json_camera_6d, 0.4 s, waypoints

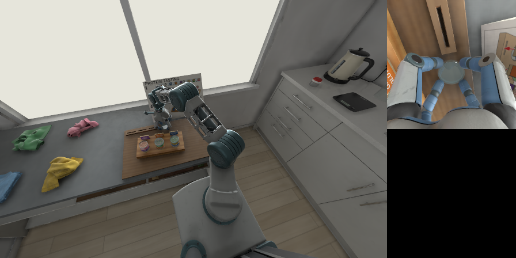R -215 -26 953, 0 61 79, 66 -59 46, 53, tips 0 -36 157, 35 0 157, 0 36 157, -37 0 157. Base. Camera 764, 0 -61 -79
{"arm": {"position": [-0.215, -0.026, 0.953], "rotation": [-0.749, -0.524, 0.405, 0.662, -0.593, 0.457], "gripper": 0.053, "thumb": [0.000, -0.036, 0.157], "index": [0.035, 0.000, 0.157], "middle": [0.000, 0.036, 0.157], "ring": [-0.037, 0.000, 0.157]}, "base": [0.000, 0.000, 0.000]}

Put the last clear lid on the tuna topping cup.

{"arm": {"position": [-0.216, -0.037, 0.937], "rotation": [-0.757, -0.516, 0.402, 0.654, -0.596, 0.466], "gripper": 0.038, "thumb": [0.000, -0.029, 0.155], "index": [0.024, 0.000, 0.153], "middle": [0.000, 0.023, 0.153], "ring": [-0.026, 0.000, 0.153]}, "base": [0.001, 0.000, -0.001]}
